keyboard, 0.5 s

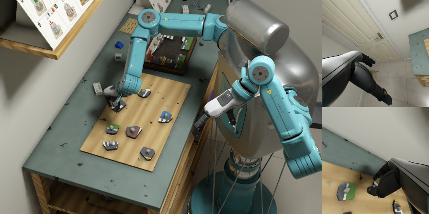R -176 1404 1354, 1 100 0, -70 0 71, 13, tips 15 27 125, 15 67 125, 7 43 74. L 171 976 868, 0 100 0, 93 0 37, 96, tips 15 12 123, 21 -106 124, 4 -106 125. Base. Camera 1509, 1 72 70, 100 -2 0

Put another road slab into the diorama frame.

R> a6 f34 s44 q8 x1
